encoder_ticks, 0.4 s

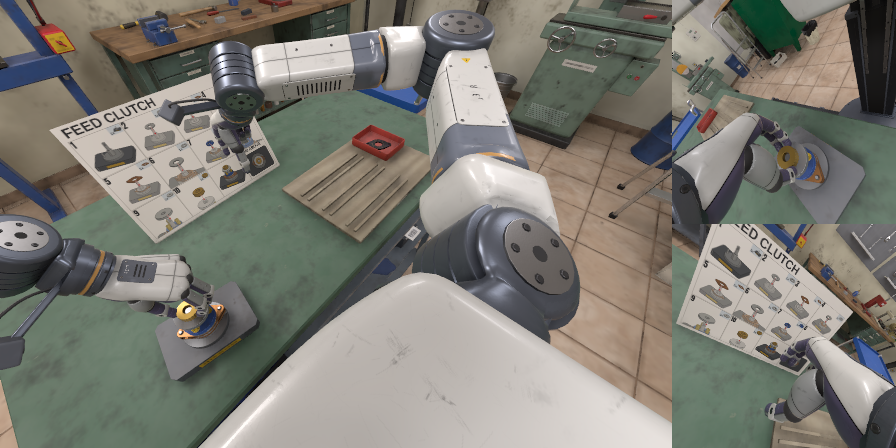R joints 109 58 -105 111 65 -71 69, 578 -267 193, 0 0 -100, 98 -19 0, 69, tips 15 5 124, 24 89 126, 6 89 125, -10 40 66, -22 39 60. L joints 124 12 -139 106 -5 39 81, 398 -7 112, 0 0 -100, 57 82 0, 29, tips 14 -24 124, 23 -67 125, 6 -68 125, -10 -43 56, -22 -42 51. Torso joints 703. Base. Camera 100 -56 549, 41 -47 -78, -75 -66 0
3284,2706,848,3314,2785,1238,2838,69,15,5,124,24,89,126,6,89,125,-10,40,66,-22,39,60,3455,2188,465,3251,1985,2495,2965,29,14,-24,124,23,-67,125,6,-68,125,-10,-43,56,-22,-42,51,703,0,0,2048

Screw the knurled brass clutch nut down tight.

3284,2707,848,3315,2785,1237,2838,69,15,4,124,24,89,126,6,90,125,-10,40,66,-21,39,59,3341,2216,606,3168,1770,2687,2980,15,14,-27,124,23,-67,125,6,-67,124,-10,-44,55,-21,-42,51,704,0,0,2048
